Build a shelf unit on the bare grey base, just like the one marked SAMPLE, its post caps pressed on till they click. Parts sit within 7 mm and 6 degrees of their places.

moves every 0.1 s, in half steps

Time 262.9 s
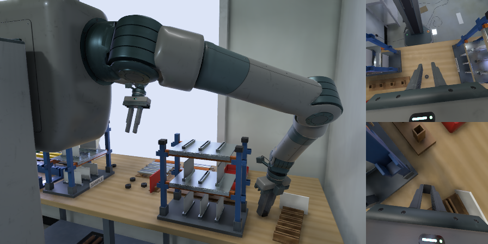C509 R581631483488595529592500539024e580510399 L439559539485591460406499535029e373480528

R498392501
R497358503e520426464
R498330508e520416458
R496318515e516420465
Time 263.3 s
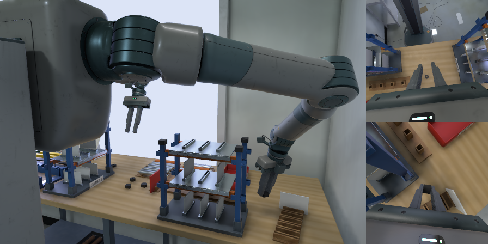C509 R581610484488595529592500538024e583499393 L439559538485591460406499535029e373480528

R496314528500504500500e511430476
R496314545500510500500e506434500
R492322566500518500500
R481334584500524500500
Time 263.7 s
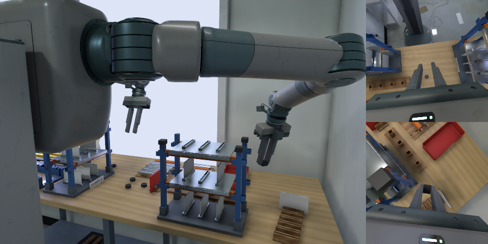C509 R581577492490595530595499532024e585487390 L439559538485591460406499535029e373480528

R451350592500530500500
R420366592500534500500
R382390573500538500500e482446580
R353410550500540500500
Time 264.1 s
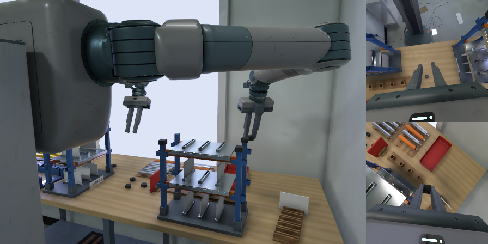C509 R571558505495595531599500516024e583479400 L439559539485590460406499535029e373480528

R330434527500540500500
R320450512500540500500
R314464504500540500500
R313472500499538502500e454470612
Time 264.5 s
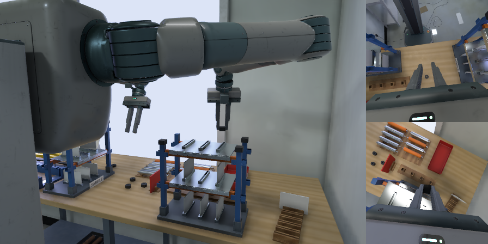C509 R539548509504595531600499491024e579472413 L439559538485591460406499535029e373480528

R310478497499538502500e443466623
R312482495501534502500e430470630
R321486493502530501500e422476630
R338490492500526500500e418482622
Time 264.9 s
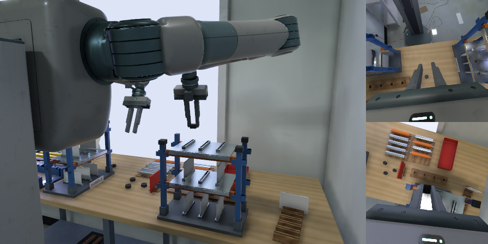C509 R509546509509595530596499472024e569467433 L438559539485591460406499535029e373480528

R367496492500520500500e423492605
R400502493499516502500e439498578
R439514495
R470524496
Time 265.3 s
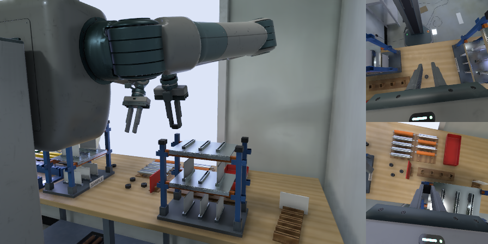C509 R493547508512595529593500464024e558465448 L438559539485591460406500535029e373480528

R488522497
R497514497
hold
hold
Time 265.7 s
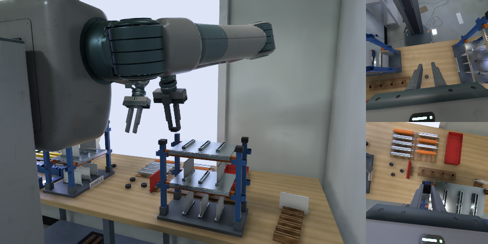C509 R492549508511595529593500464024e557467449 L438559539485591460406500535029e373480528

R499498498
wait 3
R501498496
hold
hold
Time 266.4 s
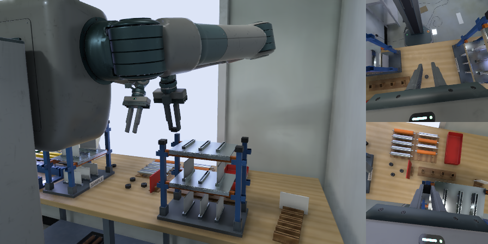C509 R492549508511595529593500464024e558467449 L438559539485591460406500535029e373480528

hold
R501498498
R501500502
R505500505
R504502507
R506502510
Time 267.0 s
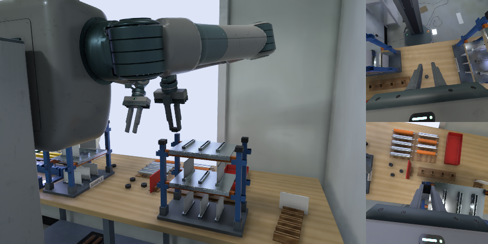C509 R493549509511595529593500464024e558468449 L438559539485591460406500535029e373480528

R506502510
R506502510
R506502510
R506502508
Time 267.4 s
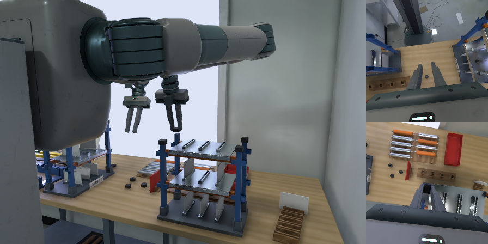C509 R494550511511595529593500464024e558468449 L438559539485591460406500535029e373480528

R505506505
R501508502
R499510502
R500512500
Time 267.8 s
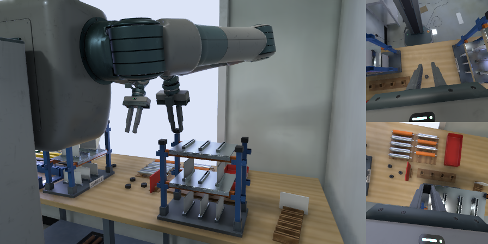C509 R495551512511595529593500464024e558469449 L438559539485591460406500535029e373480528

R500512500
R499512498
R499512498
R499512498
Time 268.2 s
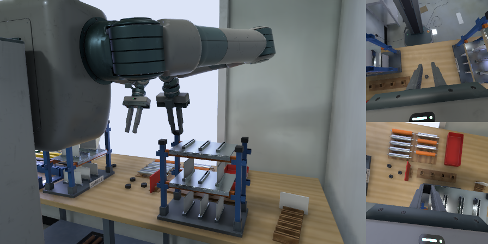C509 R495554512511595529593500464024e558471449 L438559539485591460406500535029e373480528

R499512498
R499512498
R499514498
R499516496
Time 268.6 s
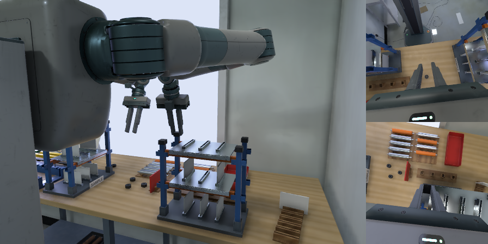C509 R495555512511595530593500464024e558472449 L438559538485591460406500535029e373480528

R501522496
R501526498498502499500e493512509
R500500500500500500500e497502503
R501500498498500499500
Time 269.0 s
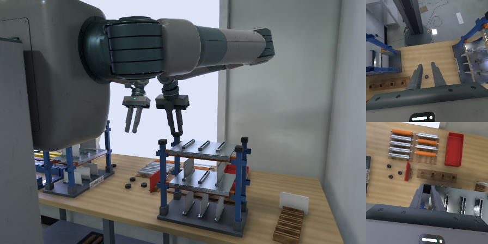C509 R494555512512595530593500464024e558472450 L438559538485591460406500535029e374480528

hold
hold
hold
hold
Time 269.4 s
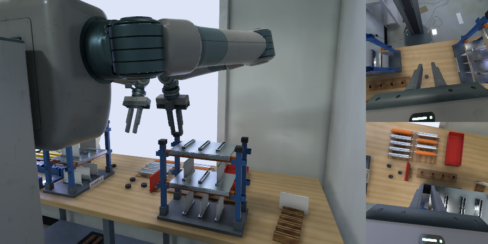C509 R495555512511595529593500464024e558472450 L438559539485590460406500535029e373480528

R501498498
R501498498500500500516
hold
hold
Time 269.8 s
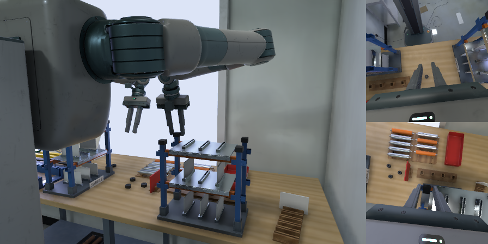C509 R495555512511595529593500464040e558472449 L438559539485591460406500535029e373480528

hold
R499494496
R499476498
R501456498
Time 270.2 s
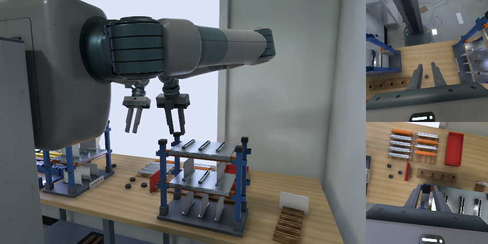C509 R495554512511595530593500464040e558472449 L438559539485591460406500535029e373480528

R511450499498498499500
R530458498496494501500
R571474499491484502500
R615490497487474503486
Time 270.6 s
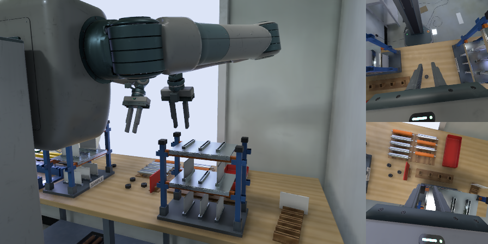C509 R502548513510596527595499469035e561468445 L438559539485591460406500535029e373480528

R655502496482462505500e568510405
R679510492478454504500
R690518489476446504500
R691524485473440501500
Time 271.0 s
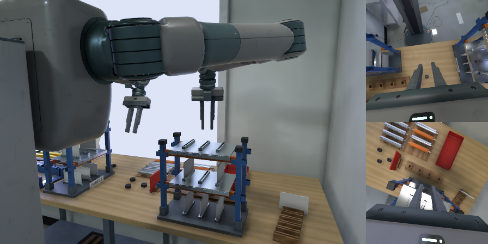C509 R531550512501599516600499494026e572470430 L439559538485591460406499535029e373480528

R690538481471436498500
R686550473470434496500
R681568461469432493500e500536506
R674584451470430489500e495538517
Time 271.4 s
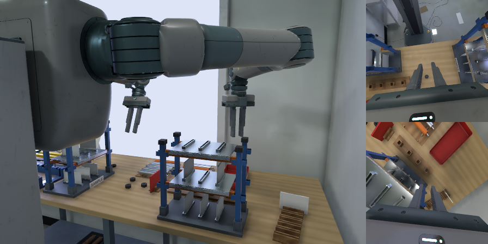C509 R562559507500600499595501531026e575476424 L439559539485591460406500535029e373480528

R666600443471430486500
R658612434472430482500
R652616433475434478500
R648620431477436477500
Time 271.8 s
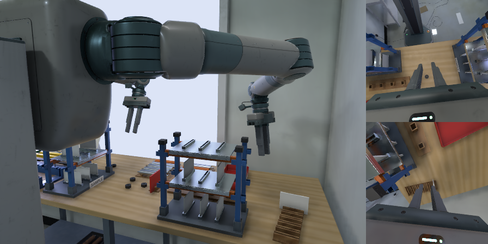C509 R588577497511598486577501564026e575483425 L439559539485591460406499535029e373480528

R643618434479442478500
R638612439483448479500
R618596450488458482500
R594578462492468485500
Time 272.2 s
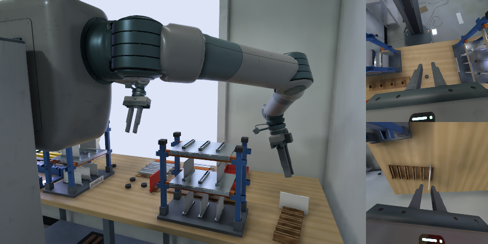C509 R611595488525595482556501583026e575493424 L439559539485591460406499535029e373480528

R558562477496480491500
R528552489498488493500
R507534496
R499518498
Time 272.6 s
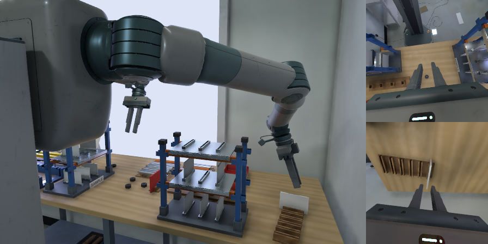C509 R616604486530594482551501586026e573499425 L439559539485591460406499535029e373480528

hold
hold
hold
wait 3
R494496498
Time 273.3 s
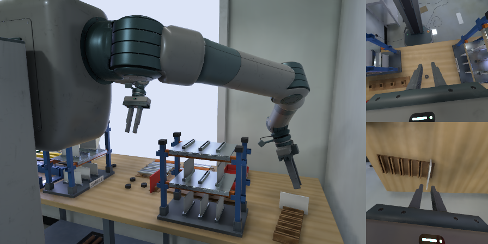C509 R616604486530594482550500586026e573500425 L439559539485591460406499535029e373480528

hold
hold
hold
R493518502502500501500
R492540506
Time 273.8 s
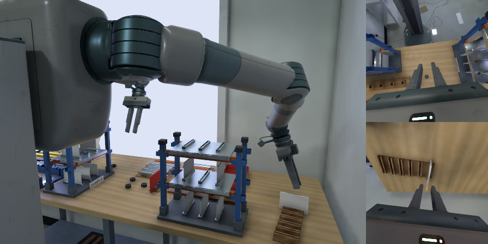C509 R616605486530594482550500586026e573500425 L439559538485591460406499535029e373480528

R493562504
R493572502
R496568501
R496556499
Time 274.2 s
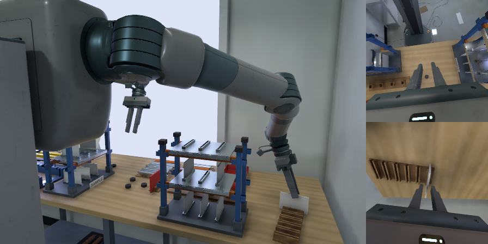C509 R616615486530594482551500586026e569508429 L439559539485591460406499535029e373480528

R496534499
hold
hold
R497498497500500500474
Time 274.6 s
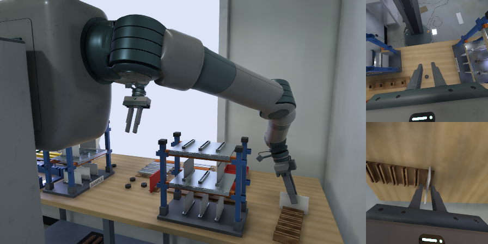C509 R615621487530594483550500586026e567511431 L439559538485591460406499535029e373480528

R497498497
hold
hold
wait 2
R497472497e503482505
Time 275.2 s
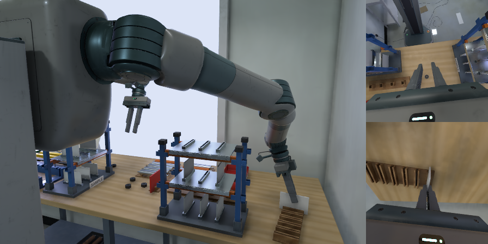C509 R615621487530594483551500586004e567512431 L439559538485591460406499535029e373480528

R497444497
R495410496
R487386494
R472360488500510500500
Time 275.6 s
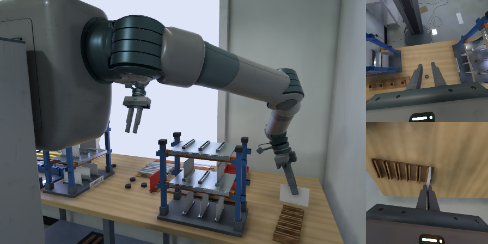C509 R615610486530594483550500586004e572502427 L439559539485590460406499535029e373480528

R457338484500522500500
R439326481499536502500
R425322479499548502500
R412324480498558501500e505414489
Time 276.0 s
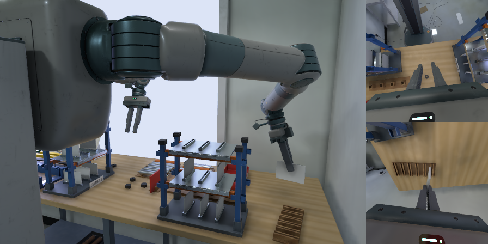C509 R607583484527594479564499577004e577486419 L439559538485591460406499535029e373480528

R402328479498564501500e501418498
R389334481498570501500
R376342482498572501500
R363352486498574501500
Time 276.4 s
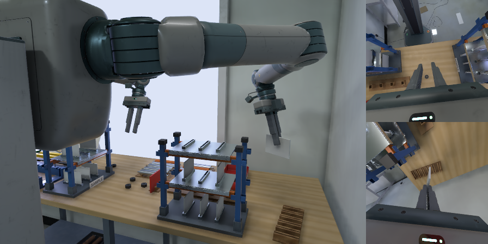C509 R590556481517594471588499548004e578473417 L439559539485590460406499535029e373480528

R352364488498576501500
R336384491498576501500e483450522
R323406494498574501500e480454528
R310438497498570501500e478464533
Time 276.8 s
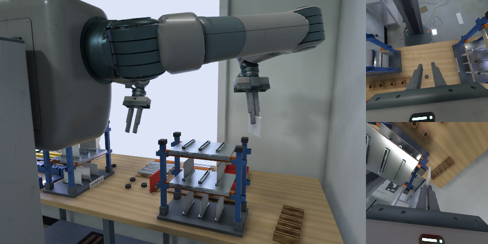C509 R565537480504594467600499508004e576464418 L439559538485591460406499535029e373480528

R304470497498566501500
R309504498499560502500
R325526501499552504500
R354538501499538504500
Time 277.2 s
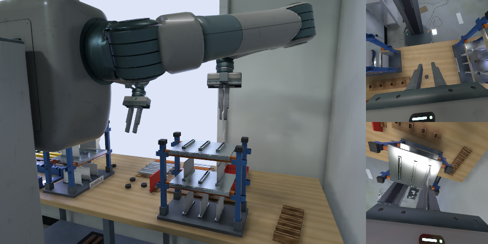C509 R535535480493594468597499475004e573462423 L438559539485591460406499535029e373480528

R388542500499524504500
R429544501499514502500
R463542500
R484530498
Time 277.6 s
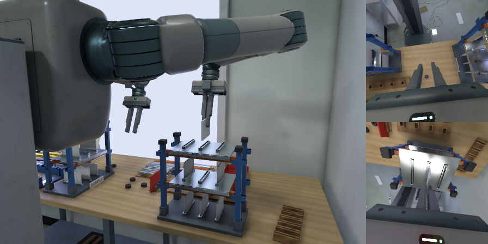C509 R521542480488594468593499464004e571465429 L438559539485591460406500535029e373480528

R494516498
hold
hold
hold
hold
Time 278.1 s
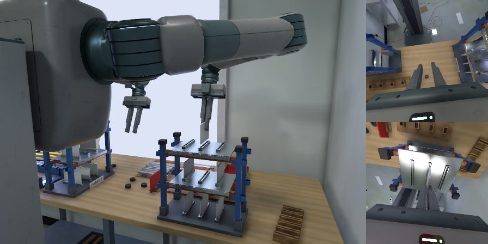C509 R521544480488594468593500464004e571466429 L438559539485591460406499535029e373480528

hold
R499500498
hold
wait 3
R498502499
